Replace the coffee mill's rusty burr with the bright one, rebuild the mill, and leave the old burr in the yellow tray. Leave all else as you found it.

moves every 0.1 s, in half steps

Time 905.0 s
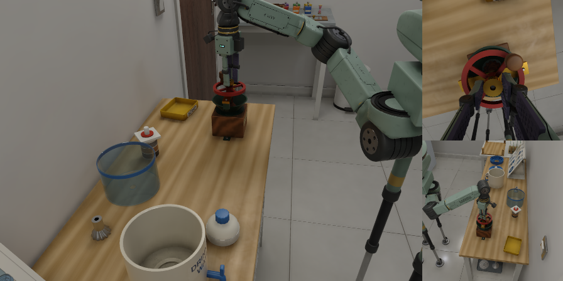C533 R512605508501600500540500592028e593583512

R498498500500384502500
R498498500500386502500e504494498
R496496500500382502500e502496498
R496496500500384502500
R496496500498384502500e500500500
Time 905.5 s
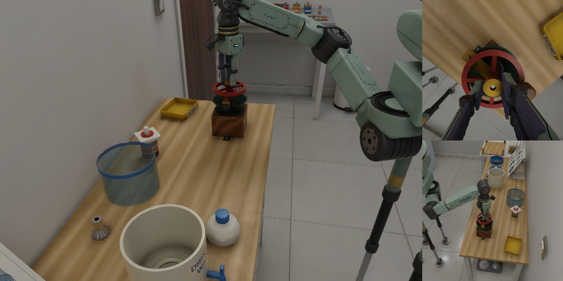C533 R512605508501600500441500581028e593583512

R496496500498384502500
R496496500500384502500e502494498
R496496500500382502500e502494496
R498496498500384502500e500498498
R498496498500386502500e500496498
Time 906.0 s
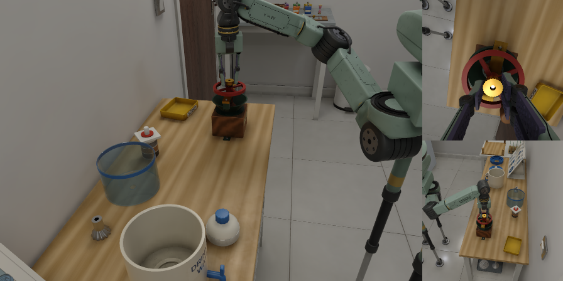C533 R512605508500600500400500490028e593583512

R498496498498382502500
R498494498498380500500e500494498
R498494498498380500500e500496498
R498494498500384502500
R498494498500390502500e492510502
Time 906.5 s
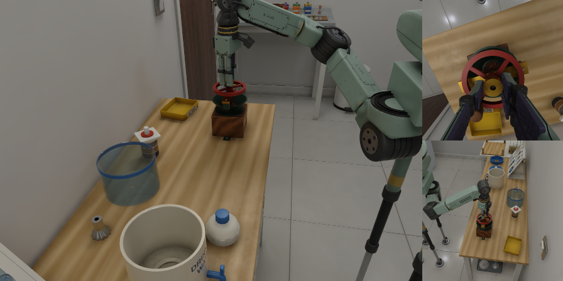C533 R512605508500600500459500409028e593584512

R500494498500430502500
R500494498500472502500
hold
hold
R500494498500500500510
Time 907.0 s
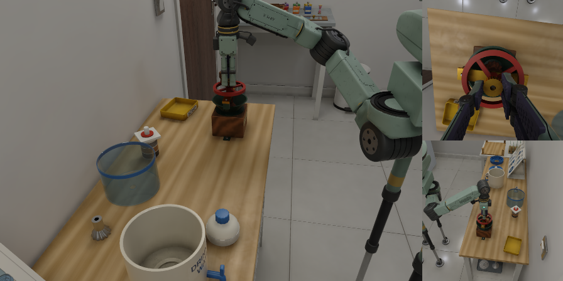C533 R512605508500600500489500401028e593585513

R500494498500500500507
hold
hold
R500502502498508500500
R500502502498546500500
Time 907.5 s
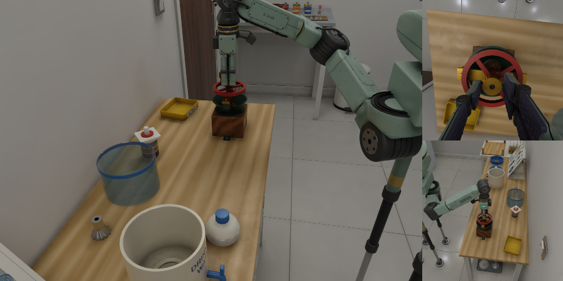C533 R512604508500600500484500401035e592584512

R500502500500588500500
R500500500500610500500
R500500500500614500500
R500500502500616500500
R500500500500616500500e504490496
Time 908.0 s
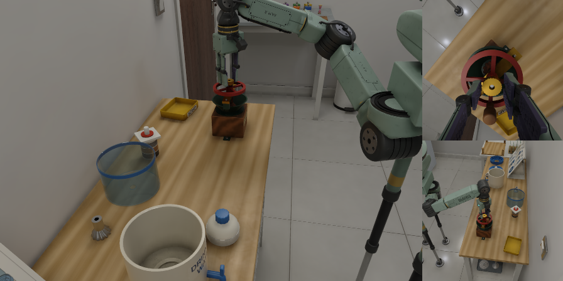C533 R512605508500600500410500457035e595579510

R500500500500616500500e500500500
R500502500500614500500e500500500
R500500500500614500500e500498500
R500500500500616500500e498502500
R500500500498616500500e500500500
